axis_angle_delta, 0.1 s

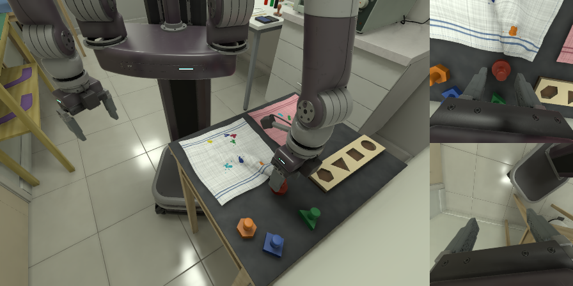R 299 -165 872, 1 0 -100, -87 50 -1, 94. L 420 345 834, -1 -1 -100, -57 82 0, 55. Base. Camera 693 180 1256, -67 -2 -74, -6 100 2

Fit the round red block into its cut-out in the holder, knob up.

right position: 0.0 0.0 0.0
left position: 0.0 0.0 -1.8; rotation: 0.44 -0.90 0.01 0.3
base: 0.0 0.0 0.0
